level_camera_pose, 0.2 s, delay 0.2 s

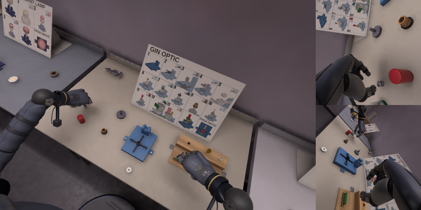R 174 612 166, -4 90 43, -70 -33 63, 18, tips 15 24 125, 15 71 125, 6 43 74, -10 40 66, -21 39 60. L -296 709 470, -15 89 42, -94 1 -34, 14, tips 15 -26 124, 15 -68 125, 6 -43 74, -10 -40 65, -22 -39 59. Camera 1647, 10 82 57, 99 -12 0
R544653291496590543430467563018t500500500i500500500m500500500r500500500l500500500 L426677367485589542406501466014t500500500i500500500m500500500r500500500l500500500

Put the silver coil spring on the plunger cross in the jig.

R554654286486587547426460554018t500499500i500499500 L426679368482588544407500462019t500503501i499497500m500500501r500500501
